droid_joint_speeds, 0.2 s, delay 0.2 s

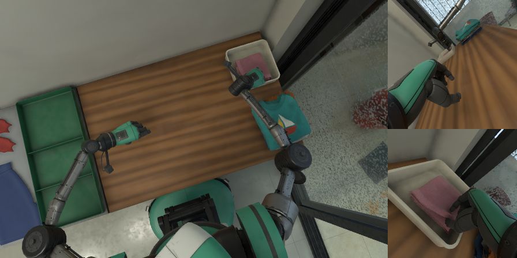R joints 55 48 -53 74 21 -85 97, 594 -460 35, 9 -6 -99, 27 -96 9, 9, tips 15 31 125, 15 65 126, 6 43 74, -10 41 66, -21 39 60. L joints 68 50 -77 92 129 -44 -76, 498 61 94, 9 -40 -91, -5 91 -41, 21, tips 15 -21 125, 15 -72 125, 6 -43 75, -10 -40 66, -22 -39 60. Torso joints 246. Base. Camera 284 -84 1164, 16 -6 -99, -32 -95 0

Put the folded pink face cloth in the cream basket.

[0.00, 0.00, -0.01, -0.01, -0.05, 0.02, 0.02, 1.00, 0.000, 0.017, 0.000, 0.006, -0.017, 0.001, 0.000, 0.000, 0.000, 0.000, 0.000, 0.000, 0.000, 0.000, 0.000, 0.00, 0.00, 0.00, 0.00, 0.00, 0.00, 0.00, 0.77, 0.000, 0.000, 0.000, 0.000, 0.000, 0.000, 0.000, 0.000, 0.000, 0.000, 0.000, 0.000, 0.000, 0.000, 0.000, 0.000, 0.000, 0.000, 0.00]
